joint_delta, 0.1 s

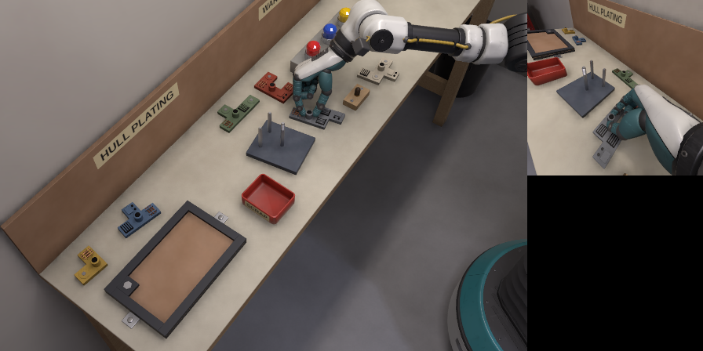R joints 45 30 54 40 -60 14, 647 -465 24, 19 41 -89, 90 -44 0, 3, tips 15 34 124, 16 59 125, 6 44 70, -9 40 62, -21 39 56. Torso joints 359. Base. Camera 1018 253 945, -20 -53 -82, -94 35 0

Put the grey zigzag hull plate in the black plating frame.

R500500500500500500497t501509497i501491497m500500497r500500497l500500498
